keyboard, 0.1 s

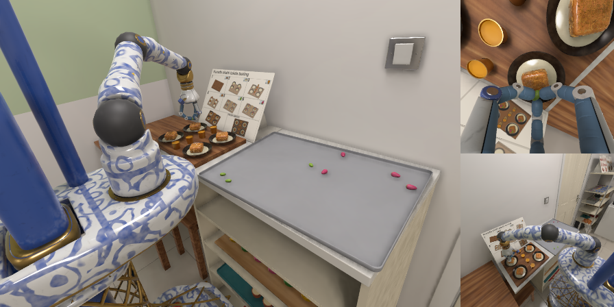R -222 385 1144, 0 100 0, -72 0 70, 9, tips 0 -12 132, 11 6 132, -11 6 132. Base. Camera 460, -5 46 89, 99 11 0

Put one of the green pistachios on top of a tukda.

> f1 x9
